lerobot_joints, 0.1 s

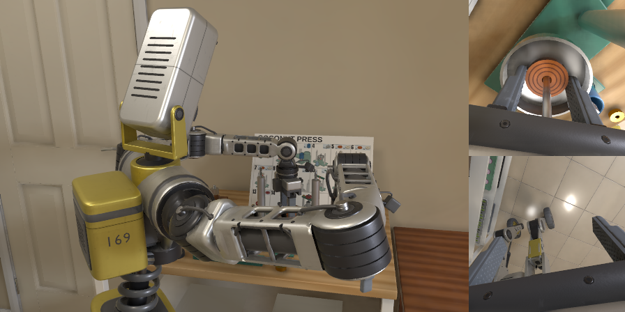R joints 132 69 -122 128 -74 88 -121, 329 -270 215, 0 0 -100, -7 -100 0, 110. L joints 80 43 -85 78 83 -86 -156, 528 262 89, 1 -1 -100, -18 -98 1, 51. Torso joints 461. Base. Camera -223 -931 720, 41 86 -30, 90 -44 -3
{"right_j1.pos": 132.4, "right_j2.pos": 69.1, "right_j3.pos": -122.2, "right_j4.pos": 128.2, "right_j5.pos": -73.9, "right_j6.pos": 87.7, "right_j7.pos": -121.1, "right_grip.pos": 100, "left_j1.pos": 80.3, "left_j2.pos": 43.1, "left_j3.pos": -85.4, "left_j4.pos": 77.8, "left_j5.pos": 83.5, "left_j6.pos": -85.7, "left_j7.pos": -155.9, "left_grip.pos": 46, "t1.pos": 460.5, "forward.pos": 0.0, "left.pos": 0.0, "turn_left.pos": 0.0}

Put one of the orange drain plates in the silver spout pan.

{"right_j1.pos": 132.4, "right_j2.pos": 69.0, "right_j3.pos": -122.2, "right_j4.pos": 128.1, "right_j5.pos": -73.9, "right_j6.pos": 87.7, "right_j7.pos": -121.1, "right_grip.pos": 100, "left_j1.pos": 80.2, "left_j2.pos": 43.1, "left_j3.pos": -85.4, "left_j4.pos": 77.8, "left_j5.pos": 83.4, "left_j6.pos": -85.6, "left_j7.pos": -155.9, "left_grip.pos": 58, "t1.pos": 460.4, "forward.pos": 0.0, "left.pos": 0.0, "turn_left.pos": 0.0}
